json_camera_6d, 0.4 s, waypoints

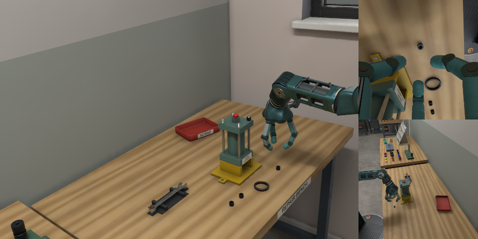R 331 82 1303, 7 91 40, 8 39 -92, 42, tips 0 -29 152, 26 15 152, -25 15 153. Base. Camera 729, -7 -91 -41
{"arm": {"position": [0.331, 0.082, 1.303], "rotation": [0.994, -0.098, 0.041, 0.077, 0.392, -0.917], "gripper": 0.042, "thumb": [0.000, -0.029, 0.152], "index": [0.026, 0.015, 0.152], "middle": [-0.025, 0.015, 0.153]}, "base": [0.000, 0.000, 0.000]}

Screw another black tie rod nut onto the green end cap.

{"arm": {"position": [0.342, 0.110, 1.314], "rotation": [0.997, -0.066, -0.030, -0.001, 0.398, -0.917], "gripper": 0.042, "thumb": [0.000, -0.030, 0.152], "index": [0.025, 0.015, 0.152], "middle": [-0.026, 0.015, 0.153]}, "base": [0.000, 0.000, 0.000]}
